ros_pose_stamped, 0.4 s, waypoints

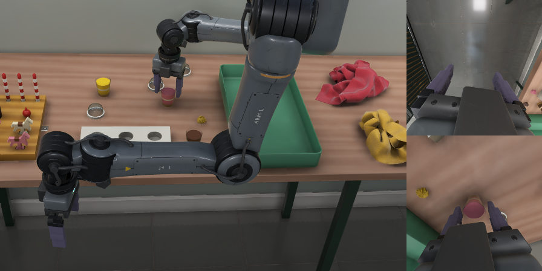R 299 -342 57, 0 0 -100, 99 -17 0, 61. L 438 336 160, 0 0 -100, 0 -100 0, 94. Base. Camera 135 1137 1132, 2 -76 -64, -99 -8 7
right_pose: {position: {x: 0.2987, y: -0.3425, z: 0.0568}, orientation: {x: -0.765, y: -0.644, z: 0.000, w: 0.002}}
right_gripper: {position: 0.0610}
left_pose: {position: {x: 0.4382, y: 0.3358, z: 0.1603}, orientation: {x: 1.000, y: 0.000, z: 0.000, w: 0.000}}
left_gripper: {position: 0.0940}
base: {forward: 0.0000, left: 0.0000, turn_left: 0.000}

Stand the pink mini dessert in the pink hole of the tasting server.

right_pose: {position: {x: 0.2983, y: -0.3426, z: 0.0491}, orientation: {x: -0.765, y: -0.644, z: -0.001, w: 0.002}}
left_pose: {position: {x: 0.4381, y: 0.3358, z: 0.1602}, orientation: {x: 1.000, y: 0.000, z: 0.000, w: 0.000}}
base: {forward: 0.0000, left: 0.0001, turn_left: 0.000}
